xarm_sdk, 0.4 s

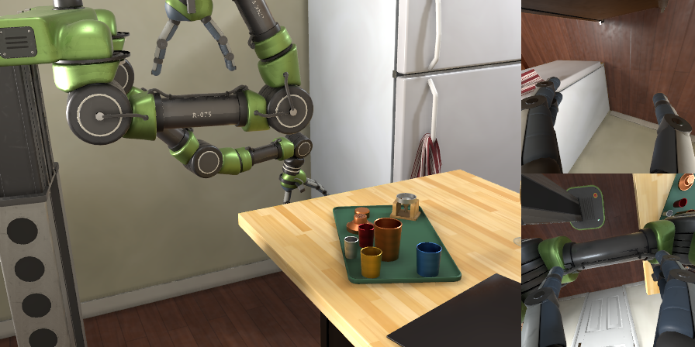R 275 -199 1425, 0 0 -100, 100 0 0, 126, tips 0 -75 146, 12 74 147, -12 74 147. L 688 443 830, 45 16 -88, -89 4 -45, 126, tips 0 75 145, 12 -74 147, -12 -74 147. Base. Camera 166 -1352 1588, 19 93 -33, 98 -21 -4
right.set_servo_cartesian([275.4, -199.1, 1425.0, -179.9, 0.1, 90.0])
right.set_gripper_position(850)
right.move_thumb(0.0, -74.8, 145.6)
right.move_index(11.5, 73.6, 146.7)
right.move_middle(-11.5, 73.6, 146.7)
left.set_servo_cartesian([687.5, 442.9, 830.0, -153.0, 9.4, -87.7])
left.set_gripper_position(850)
left.move_thumb(0.0, 75.2, 145.4)
left.move_index(11.5, -74.1, 146.5)
left.move_middle(-11.5, -74.1, 146.5)
base.move(0.0, 0.0, 0.0)

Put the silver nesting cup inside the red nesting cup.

right.set_servo_cartesian([274.8, -204.3, 1425.1, -179.9, -0.2, 90.0])
left.set_servo_cartesian([686.8, 439.4, 832.9, -152.9, 9.6, -87.7])
base.move(9.3, 33.2, 2.4)
